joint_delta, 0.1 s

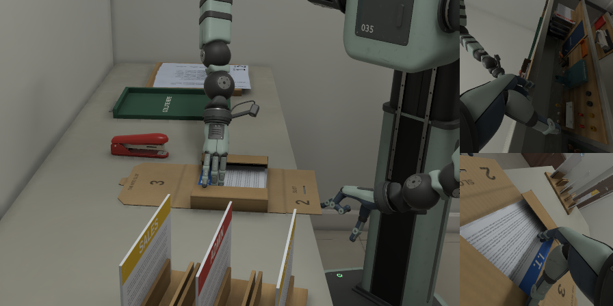R joints 107 25 23 104 0 11 -68, 477 -138 26, -4 -7 -100, 68 73 -8, 81, tips -14 -23 90, 18 92 103, 3 93 105, -15 123 80. L joints 74 46 31 105 -33 -10 -147, 345 102 -30, 33 -39 -86, 7 92 -39, 60, tips 13 10 103, 13 -89 104, 5 -37 63, -8 -33 55. Torso joints 727. Base. Camera 1254 786 579, -61 -70 -38, -76 65 3

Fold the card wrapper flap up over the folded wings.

R496493500491508492506499t500501500i500501499m499500501r500500500 L518492505510512513513499t500500500i499500500m500500500r500499501 B500500500
